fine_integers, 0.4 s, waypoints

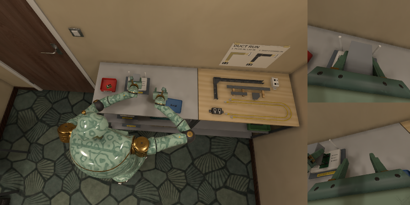R 559 -285 149, 80 9 -59, 12 -99 0, 64. L 634 -67 111, 83 10 -55, 12 -99 0, 59. Base. Camera -16 -333 1457, 33 6 -94, 18 -98 0
55876,-28537,14887,-27526,-1614,-13986,6395,63404,-6709,11072,-27088,-1570,-14669,5867,0,0,0

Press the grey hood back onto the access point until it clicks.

55826,-28513,14922,-27522,-1618,-13988,6395,63477,-6607,10488,-27139,-1520,-14637,4864,6,21,0
